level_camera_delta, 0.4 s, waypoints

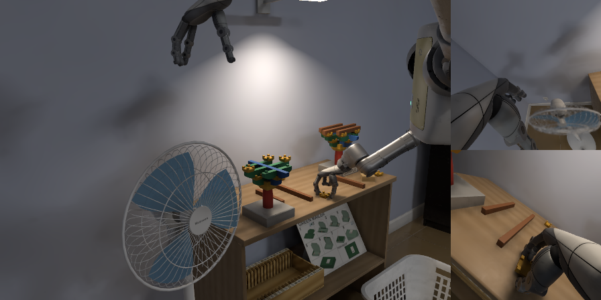R 416 611 1458, -10 99 -4, -69 -5 72, 44, tips 14 21 134, 26 81 135, 7 82 136, -11 44 71. L -43 -1 826, 0 100 0, 94 0 -35, 104, tips 9 10 133, 25 -112 135, 6 -113 135, -11 -113 131. Base. Camera 629, -1 26 97, 100 5 0

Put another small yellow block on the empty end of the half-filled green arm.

R500500500500500500490t501505500i500496500m500494499r500500499 L500500500500500500500
